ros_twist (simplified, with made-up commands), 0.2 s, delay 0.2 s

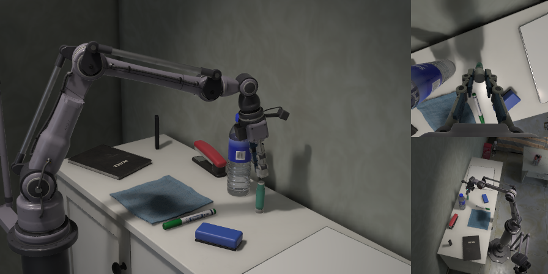R 525 -205 132, 21 -7 -97, -33 -95 0, 23. Camera -446 -1227 766, 57 74 -37, 80 -60 2

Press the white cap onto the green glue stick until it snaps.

twist: {linear: {x: -0.002, y: -0.001, z: -0.003}, angular: {x: 0.00, y: 0.00, z: 0.00}}
gripper: {position: 0.000}
